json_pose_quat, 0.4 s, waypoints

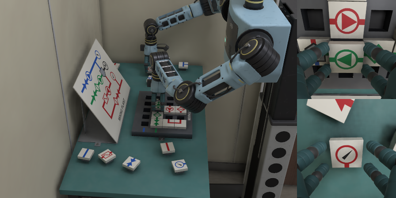R 413 -473 824, 0 0 -100, 10 99 0, 54, tips 19 -35 131, 19 35 131, -19 34 131, -19 -35 131. L 375 -112 839, 1 0 -100, 6 100 0, 43, tips 19 29 130, 19 -30 131, -19 -30 131, -19 29 131. Base. Camera 384 1282 1808, 2 -83 -56, -100 -2 -1
{"right": {"position": [0.413, -0.473, 0.824], "rotation": [0.001, 0.052, 0.999, 0.001], "gripper": 0.054, "thumb": [0.019, -0.035, 0.131], "index": [0.019, 0.035, 0.131], "middle": [-0.019, 0.034, 0.131], "ring": [-0.019, -0.035, 0.131]}, "left": {"position": [0.375, -0.112, 0.839], "rotation": [0.003, 0.030, 1.000, 0.002], "gripper": 0.043, "thumb": [0.019, 0.029, 0.130], "index": [0.019, -0.030, 0.131], "middle": [-0.019, -0.030, 0.131], "ring": [-0.019, 0.029, 0.131]}, "base": [0.000, 0.000, 0.000]}

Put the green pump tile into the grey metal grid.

{"right": {"position": [0.413, -0.473, 0.814], "rotation": [-0.001, 0.059, 0.998, -0.001], "thumb": [0.019, -0.034, 0.130], "index": [0.019, 0.034, 0.131], "ring": [-0.019, -0.034, 0.131]}, "left": {"position": [0.375, -0.112, 0.831], "rotation": [0.000, 0.035, 0.999, 0.003], "gripper": 0.028, "thumb": [0.019, 0.013, 0.127], "index": [0.019, -0.006, 0.123], "middle": [-0.019, -0.006, 0.124], "ring": [-0.019, 0.005, 0.124]}}
